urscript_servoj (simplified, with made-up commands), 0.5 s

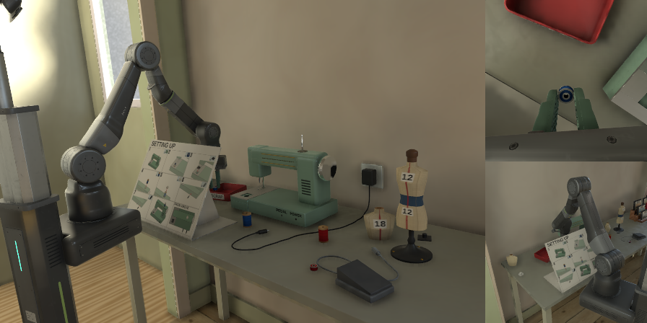R joints 22 44 92 4 41 -46, 491 -230 93, 7 3 -100, 36 -93 0, 19. Torso joints 471. Base. Camera -837 -1137 524, 85 49 -21, 48 -87 -8
servoj([0.3788, 0.7709, 1.6074, 0.0733, 0.7120, -0.8009])
rq_move(210)
set_torso([0.471])
set_base([0.000, 0.000, 0.0000])

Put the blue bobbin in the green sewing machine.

servoj([0.5447, 0.8134, 1.3772, 0.0257, 0.8879, -0.3568])
rq_move(217)
